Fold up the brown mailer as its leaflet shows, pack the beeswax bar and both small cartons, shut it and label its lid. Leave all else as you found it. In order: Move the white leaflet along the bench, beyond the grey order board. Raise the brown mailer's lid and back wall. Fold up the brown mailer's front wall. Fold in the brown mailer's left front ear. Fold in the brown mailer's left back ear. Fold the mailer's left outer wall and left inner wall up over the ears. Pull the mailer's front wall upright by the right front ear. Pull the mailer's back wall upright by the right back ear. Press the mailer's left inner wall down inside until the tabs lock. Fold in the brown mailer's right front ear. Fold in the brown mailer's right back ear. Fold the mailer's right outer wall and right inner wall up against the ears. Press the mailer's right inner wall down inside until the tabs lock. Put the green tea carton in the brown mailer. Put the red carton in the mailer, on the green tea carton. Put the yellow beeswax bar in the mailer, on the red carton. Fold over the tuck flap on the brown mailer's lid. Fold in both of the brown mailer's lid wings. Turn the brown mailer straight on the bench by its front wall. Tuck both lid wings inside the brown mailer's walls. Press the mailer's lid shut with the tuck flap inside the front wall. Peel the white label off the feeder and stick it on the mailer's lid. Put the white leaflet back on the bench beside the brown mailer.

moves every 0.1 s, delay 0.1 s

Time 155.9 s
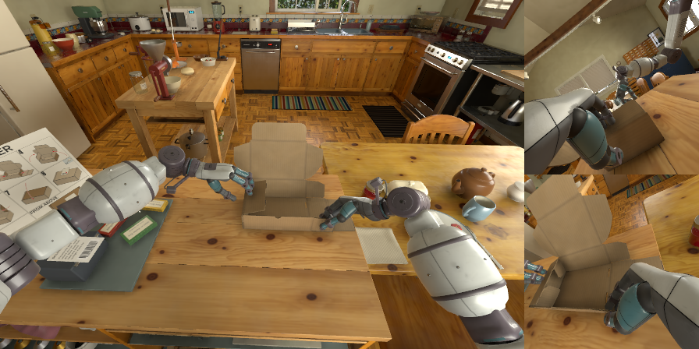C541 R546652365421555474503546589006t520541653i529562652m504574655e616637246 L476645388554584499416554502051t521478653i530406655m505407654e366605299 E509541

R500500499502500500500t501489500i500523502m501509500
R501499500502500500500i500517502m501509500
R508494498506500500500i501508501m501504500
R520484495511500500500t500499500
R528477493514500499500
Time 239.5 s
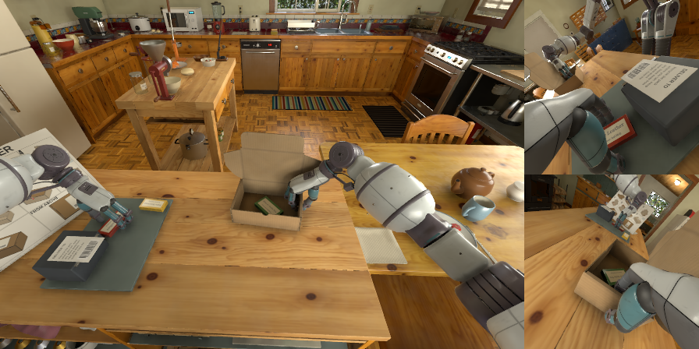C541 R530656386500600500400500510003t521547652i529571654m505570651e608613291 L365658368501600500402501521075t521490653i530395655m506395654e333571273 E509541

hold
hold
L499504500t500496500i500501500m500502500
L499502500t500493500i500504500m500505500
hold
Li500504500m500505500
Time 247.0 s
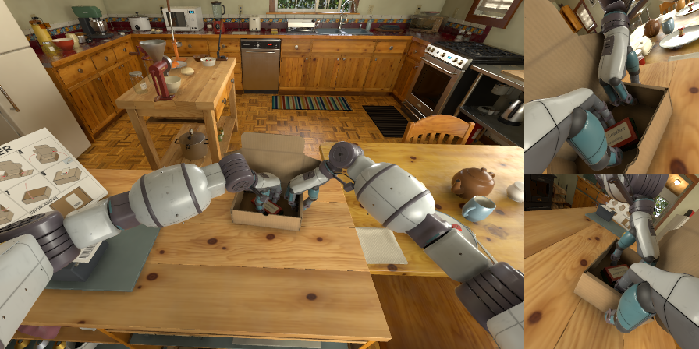C541 R530656386500600500400500510003t521547652i529571654m506570651e609614290 L500655386501600502438502421045t521477653i530413654m506410654e380604313 E509541

hold
hold
L500500500
hold
hold
hold
L500500500
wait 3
Lt503485498i500511498
L500503499t501494499i500505499m500501499
L500506499t499500500i500499500m500499500
L499506499t500501500
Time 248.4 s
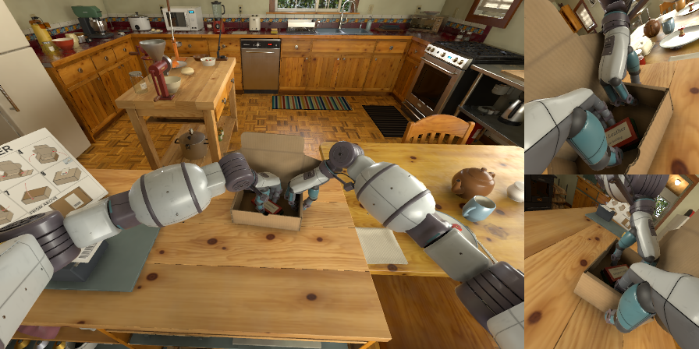C541 R530656386500600500400500510003t521547652i529571654m506570651e609613290 L500655386501600502438502421046t521478653i530413654m506410654e380604313 E509541

L499505499i500499500m500499500
Lt500501500i500499500m500499500
Lt500502500i500497500m500497500
Lt500506500i500492500m500494500
Lt500508500i500485501m500489501
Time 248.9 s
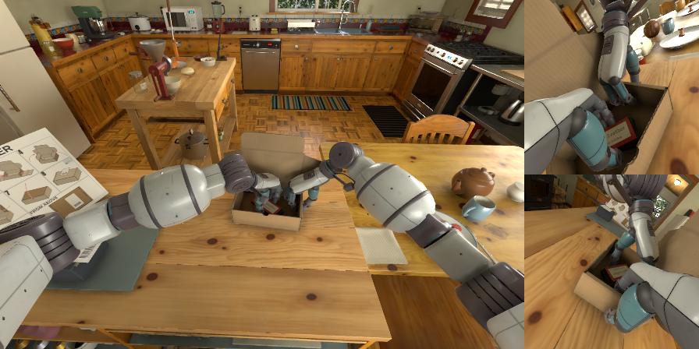C541 R530656386500600500400500510003t521547652i529571654m506570651e609614290 L500656386501600502438503421051t521481653i530411654m506408654e380604312 E509541

Li500481501m500487501
L500503500t501503500i500492500m500486502
Li500500499m500488502
Li500503500m500494500
Lt500499500
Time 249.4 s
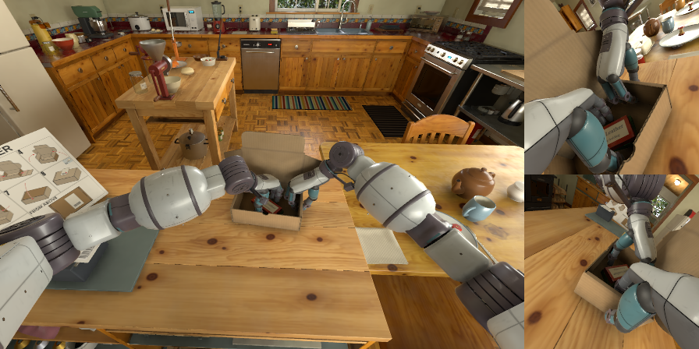C541 R530655386500600500400500510003t521547652i529571654m506570651e609613290 L500657385501600502438502421073t521487653i530396654m506392655e380605312 E509541

L500498500m500499500
L500483500m500501500
L500464500m500503500
L501452500m500503500
Rt501521492m500489494 L500450500m500503500e498479512
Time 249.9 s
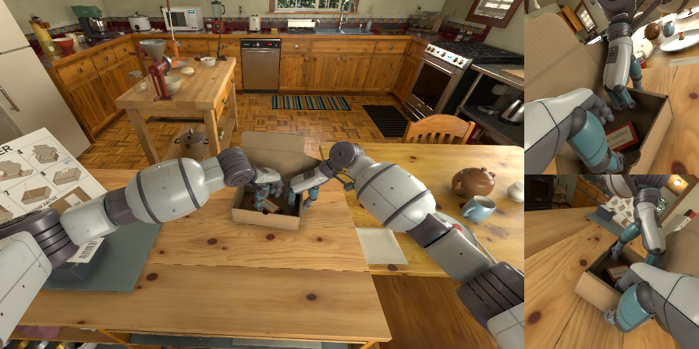C541 R530655386500600500401500510003t521547652i529571654m506570651e609613290 L500648385501600502438502421071t522487653i530397655m506394655e379602313 E509541

L496454499m500502500e495478510
L490458500500498500500m500502500
L476471501499496500500
L461485501499494500500
L450495502500492500500
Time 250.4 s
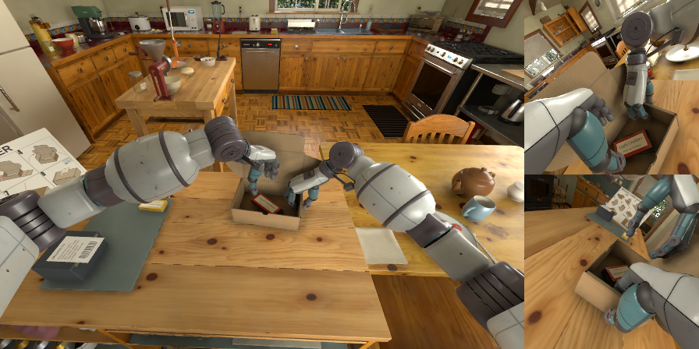C541 R530656386500600500400500510003t522547652i529571654m505570651e608613290 L493628385501600502441502419069t522487653i530397655m506397655e375593316 E509541

L446498501500491500500
L445500502500490500500e464484473
L446500502500491500500
L446500502499491500500
L445500502499491500500
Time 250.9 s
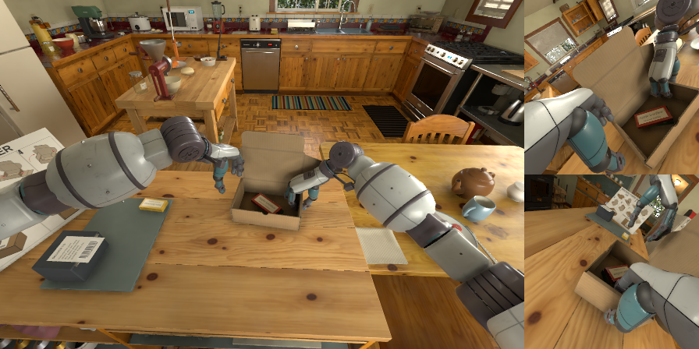C541 R530656386500600500400500510003t522547652i529571654m505570651e609613290 L465627386501600503455503411069t522487653i530397655m506397655e357586302 E509541

L445499502500491501500
L445500501500491501500
L446500502500491500500e474478471
L445500502500490500500e476476471
L445499502500490500500e479477472
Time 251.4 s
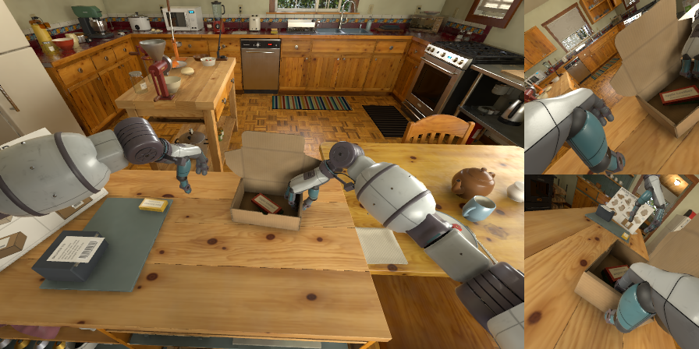C541 R530655386500600500400500510003t522547652i529571654m505570651e609613290 L436627387500600502471502404069t522487653i530397655m506397655e342576286 E509541

L446499502500491500500e481477473
L446501502500491500500
L445500502500491500500
L447501502500491500500
L450505501500491500500
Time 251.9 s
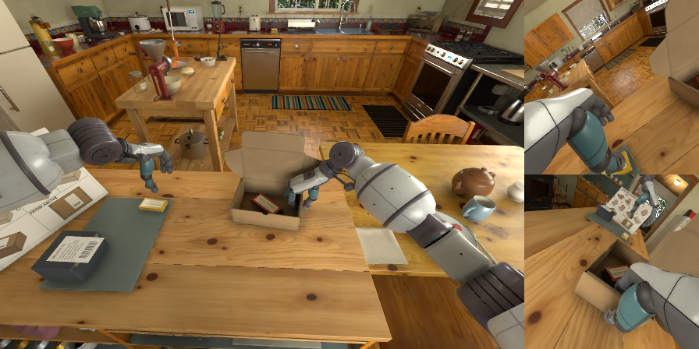C541 R530655386500600500400500510003t522547652i529571654m505570651e609613290 L407626388500600503488503401069t521487653i530397655m506397655e332564272 E509541

L463518501500491501500
L479532501500491501500
L492529501500493500500
L498514501500497500500
hold
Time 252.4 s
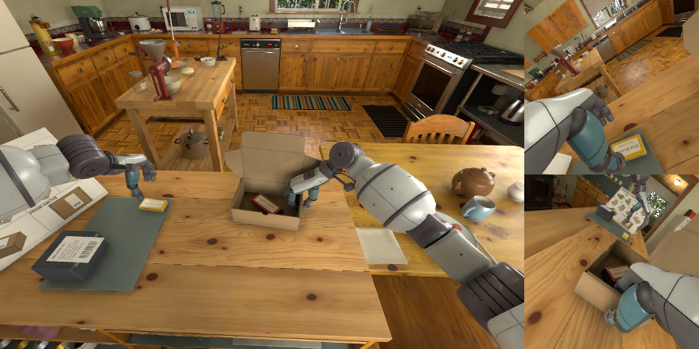C541 R530656386500600500400500510003t522547652i529571654m505570651e609613290 L393637388500600502502502400069t521487653i530397655m506397655e330562266 E509541

hold
hold
hold
hold
L500499500
hold
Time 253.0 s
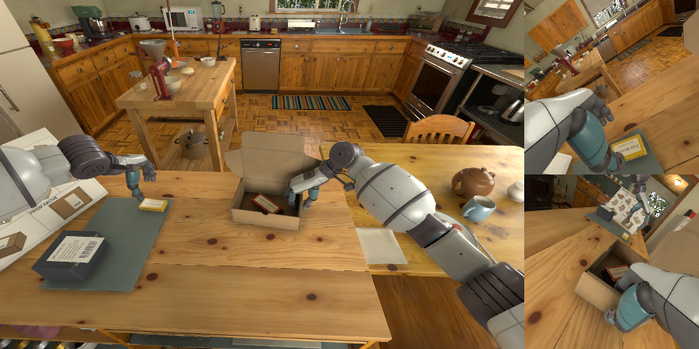C541 R530655386500600500400500510003t522547652i529571654m505570651e609613290 L393637388500600502502502400069t521487653i530397655m506397655e330562266 E509541

hold
hold
L501518500500505500500
L501535500500509500500
L501543499500510500500
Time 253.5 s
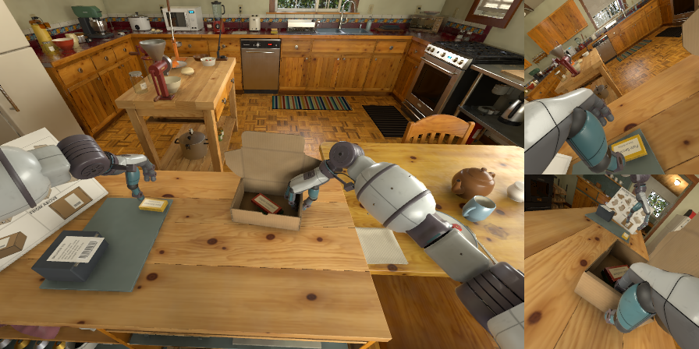C541 R530655386500600500400500510003t522547652i529571654m505570651e609613290 L393637388500600503501503400069t521487653i530397655m506397655e330562266 E509541

L500537500500509500500
L500530500500506500500
L500522500
L500512499
hold
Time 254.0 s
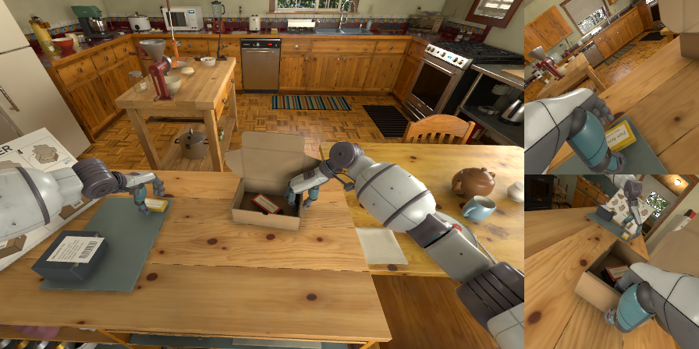C541 R530655386500600500400500510003t522547652i529571654m505570651e609613290 L394656388500600502486502401069t521487653i530397655m506397655e331568268 E509541

L500500500
hold
Lt500499500i500502500m500502500
Lt500495500i500505500m500505500
Lm500505500
Li500505500m500505500
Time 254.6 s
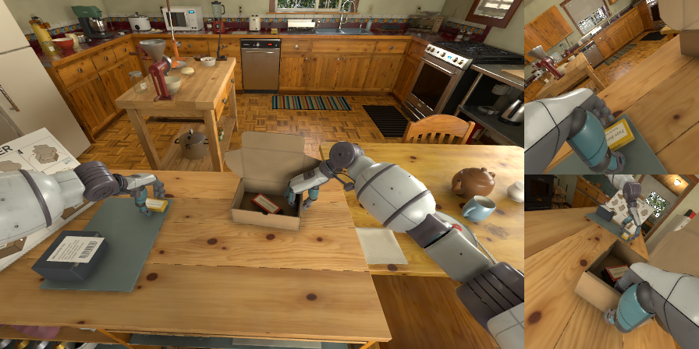C541 R530655386500600500400500510003t522547652i529571654m505570651e609613290 L394658388500600502486502401065t521485653i530400655m506400655e331569268 E509541

Lt500496500i500505500m500506500
Lt500496500i500505500m500506500
Lt500496500i500505500m500506500
Rt500521492i500484493 Lt500496500i500506500m500506500
Lt500496500i500506500m500506500
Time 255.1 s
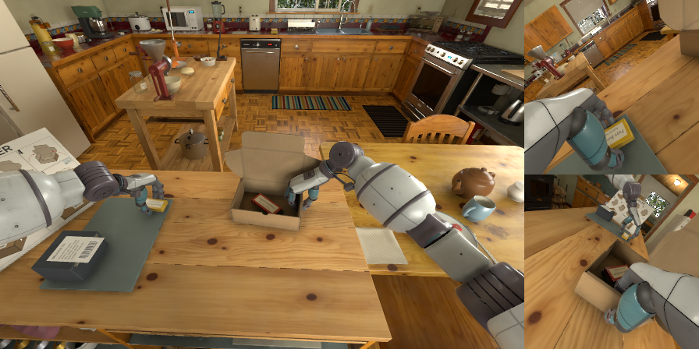C541 R530655386500600500400500510003t522547652i529571654m505570651e609613290 L394658388500600502486502401053t522481653i530407655m506408655e331569268 E509541

Lt500495500i500506500m500506500
Lt500495500i500506500m500506500
Lt500495500i500506500m500506500
Lt500497499i500502499m500502499
Lt500490498i500505498m500503498
Lt501484497i500508498m500504498
Lt501482497i500510498m500505498
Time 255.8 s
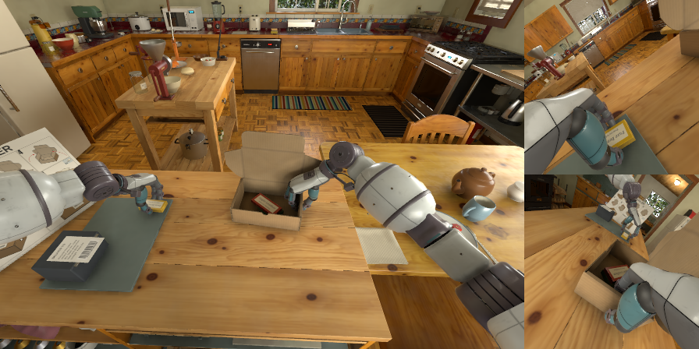C541 R530655386500600500400500510003t521547652i529571654m505570651e609613290 L394658388500600502486502401042t522478653i530415655m506416655e331569268 E509541

Lt501482497m500506498
Li500511497
hold
hold
hold
hold
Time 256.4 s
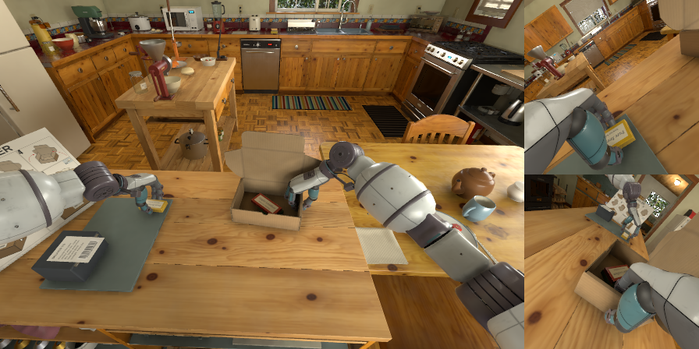C541 R530655386500600500400500510003t521547652i529571654m505570651e609613290 L394658388500600502486502401040t521476653i530416654m506416654e331569268 E509541

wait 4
L500479500
L500459500
L500446500
L502449498500501500500
L506453499e497483498
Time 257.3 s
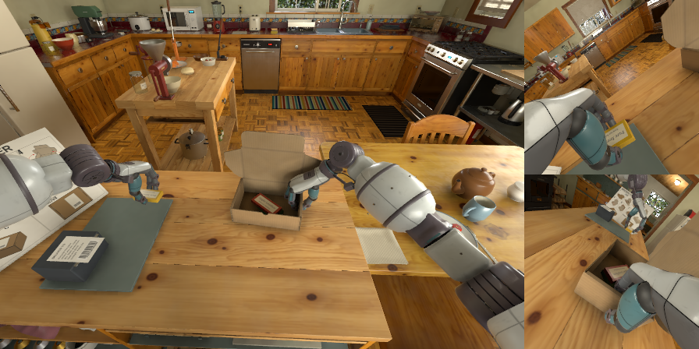C541 R530655386500600500400500510003t521547652i529571654m505570651e609613290 L394642388500600502486502401040t521476653i530416654m506416654e330563266 E509541

L512461500500502500500
L528476499500504500500
L544491498499506500500
L554498499499508500500
L556500500500508500500
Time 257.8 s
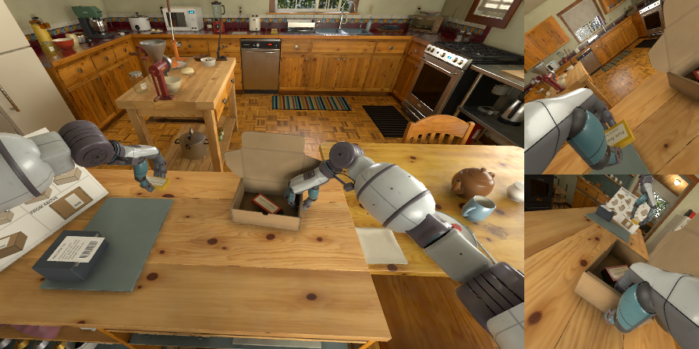C541 R530656386500600500400500510003t521547652i529571654m505570651e609614290 L405628387500600503481502402040t521476653i530416654m506416654e331562269 E509541

L556501499500508500500
L556501497500508500500e519521529
L556500497500508500500
L557500498500508500500
L556502498500508500500
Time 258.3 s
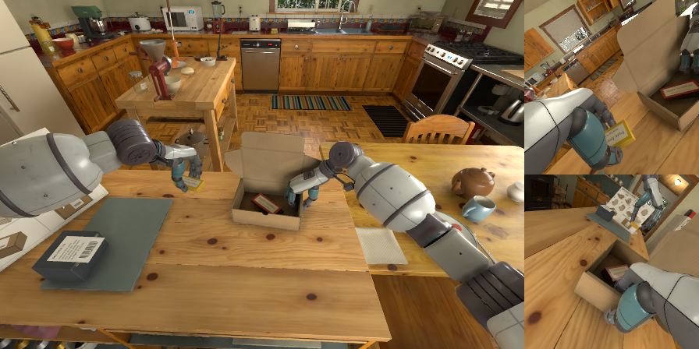C541 R530656386500600500400500510003t521547652i529571654m505570651e609613290 L438628387500600502465502406040t521476653i530416654m506416654e340574284 E509541

L556501499500508500500
L556500498500508500500e529518531
L556500498500508499500e531516531
L556500498500508499500t502482497e533516530
L556501498500508500500e536517530
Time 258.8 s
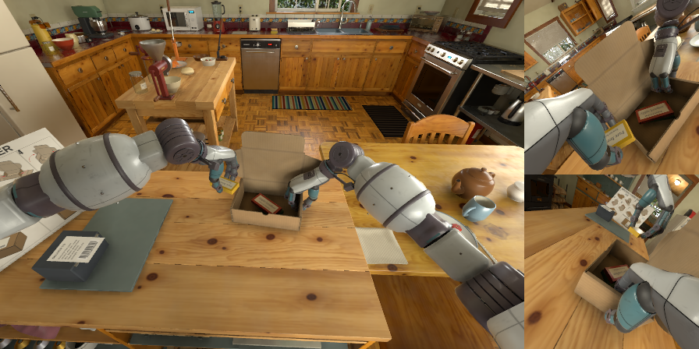C541 R530656386500600500400500510003t521547652i529571654m505570651e609613290 L467629386501600502452502412040t521476653i530416654m506416654e355585300 E509541

L556500499500508500500e538515529
L555502498500508500500e538513527
L549506499501507500500e534512522
L540514498501506499500
L525526499500504499500
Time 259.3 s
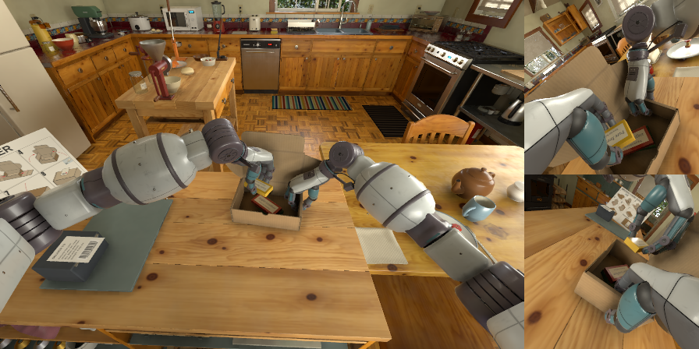C541 R530656386500600500400500510003t521547652i529571654m505570651e609613290 L495631386500600502440502420040t521476653i530416654m506416654e374593315 E509541

L511535499
L502542499
L499540501
L500532500
L500521500e500506496
